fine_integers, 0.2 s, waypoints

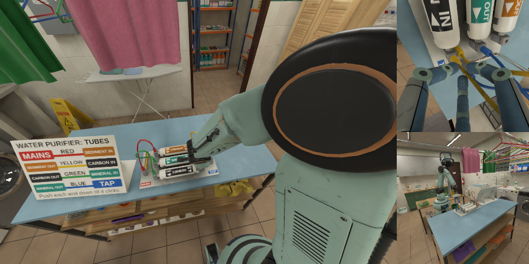R 400 101 111, 40 -16 -90, 71 -56 42, 15, tips 0 -16 147, 13 7 146, -13 7 146. Base. Head -12 46. Camera 50 194 687, 68 -14 -72, -20 -98 0
39972,10098,11097,24799,12436,4178,1460,0,-1574,14679,1327,732,14625,-1308,737,14650,0,0,0,-2014,7998

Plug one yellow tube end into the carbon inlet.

39522,10393,11197,24691,12412,4204,2835,0,-2211,14606,2002,1150,14579,-1814,1013,14706,38,-53,0,-2011,7998
